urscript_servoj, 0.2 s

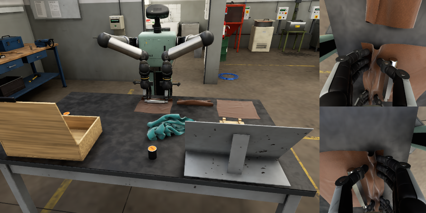R joints 108 21 -114 120 -66 6 13, 419 -69 18, 0 1 -100, -99 12 0, 18, tips 0 -19 144, 23 17 146, 0 17 147, -23 17 147. L joints 109 23 -115 118 -67 8 -5, 433 89 18, -1 0 -100, 99 -12 -1, 17, tips 0 18 145, 23 -16 146, 0 -17 146, -23 -16 146. Torso joints 689. Base. Camera 1799 142 666, -88 -7 -46, -7 100 -3
servoj([1.8888, 0.3679, -1.9919, 2.0865, -1.1552, 0.1116, 0.2323]) # right
rq_move(218) # right
set_thumb([0.000, -0.019, 0.144]) # right
set_index([0.023, 0.017, 0.146]) # right
set_middle([0.000, 0.017, 0.147]) # right
set_ring([-0.023, 0.017, 0.147]) # right
servoj([1.8943, 0.4087, -2.0120, 2.0560, -1.1652, 0.1317, -0.0832]) # left
rq_move(221) # left
set_thumb([0.000, 0.018, 0.145]) # left
set_index([0.023, -0.016, 0.146]) # left
set_middle([0.000, -0.017, 0.146]) # left
set_ring([-0.023, -0.016, 0.146]) # left
set_torso([0.689])
set_base([0.000, 0.000, 0.0000])

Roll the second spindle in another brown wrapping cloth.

servoj([1.8843, 0.3660, -1.9966, 2.0747, -1.1534, 0.1084, 0.2234]) # right
rq_move(233) # right
set_thumb([0.000, -0.015, 0.145]) # right
set_index([0.023, 0.013, 0.146]) # right
set_middle([0.000, 0.012, 0.147]) # right
set_ring([-0.023, 0.012, 0.147]) # right
servoj([1.8891, 0.4064, -2.0162, 2.0418, -1.1633, 0.1347, -0.0956]) # left
rq_move(236) # left
set_thumb([0.000, 0.014, 0.145]) # left
set_index([0.023, -0.011, 0.146]) # left
set_middle([0.000, -0.012, 0.146]) # left
set_ring([-0.023, -0.011, 0.146]) # left
set_base([0.000, 0.000, -0.0003])
